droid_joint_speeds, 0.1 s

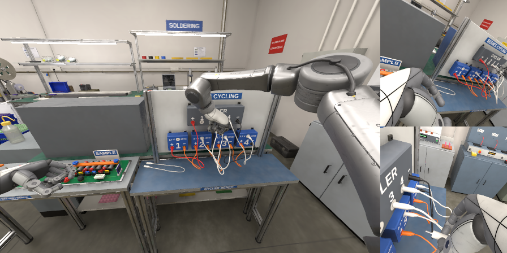R joints 113 45 -100 77 -85 104 -20, 667 -171 1047, 33 4 -94, -28 -95 -14, 0, tips 18 41 121, 19 62 123, 7 49 67, -11 47 60. L joints 3 54 30 111 -73 81 -144, 441 339 1022, -11 -88 -47, -99 8 9, 11, tips 17 -31 122, 18 -70 123, 7 -47 80, -11 -43 71. Torso joints 609. Base. Camera 146 -6 1339, 90 -7 -44, -8 -100 0

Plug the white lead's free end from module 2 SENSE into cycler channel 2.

[0.06, -0.19, -0.14, -0.17, -0.46, -0.14, -0.59, 1.00, 0.000, 0.000, 0.000, 0.000, 0.000, 0.000, 0.000, 0.000, 0.000, 0.000, 0.000, 0.000, 0.00, 0.00, 0.00, 0.00, 0.00, 0.00, 0.00, 0.90, 0.000, 0.000, 0.000, 0.000, 0.000, 0.000, 0.000, 0.000, 0.000, 0.000, 0.000, 0.000, 0.000, 0.000, 0.000, 0.00]
